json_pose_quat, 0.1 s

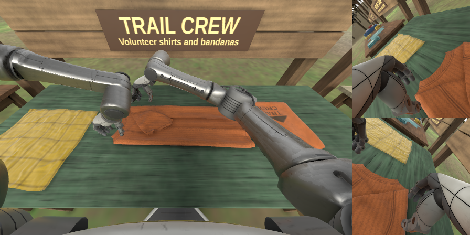R 645 177 899, -1 0 -100, 26 97 0, 50, tips 13 18 134, 25 84 135, 6 84 135, -11 84 131. L 444 274 884, 0 0 -100, -29 -96 0, 50, tips 13 -18 134, 25 -83 136, 7 -84 136, -11 -85 131. Base. Head 0 48. Camera 135 2 1320, 67 0 -75, 0 -100 0
{"right": {"position": [0.645, 0.177, 0.899], "rotation": [0.002, -0.131, -0.991, 0.001], "gripper": 0.050, "thumb": [0.013, 0.018, 0.134], "index": [0.025, 0.084, 0.135], "middle": [0.006, 0.084, 0.135], "ring": [-0.011, 0.084, 0.131]}, "left": {"position": [0.444, 0.274, 0.884], "rotation": [0.001, -0.989, 0.149, 0.002], "gripper": 0.050, "thumb": [0.013, -0.018, 0.134], "index": [0.025, -0.083, 0.136], "middle": [0.007, -0.084, 0.136], "ring": [-0.011, -0.085, 0.131]}, "base": [0.000, 0.000, 0.000], "head": [0.000, 0.837]}

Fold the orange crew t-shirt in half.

{"right": {"position": [0.652, 0.214, 0.890], "rotation": [-0.002, -0.084, -0.996, 0.001], "thumb": [0.014, 0.018, 0.134]}, "left": {"position": [0.447, 0.276, 0.880], "rotation": [0.000, -0.996, 0.093, 0.001], "thumb": [0.013, -0.017, 0.134], "index": [0.025, -0.084, 0.136], "middle": [0.007, -0.083, 0.135]}, "head": [-0.002, 0.837]}
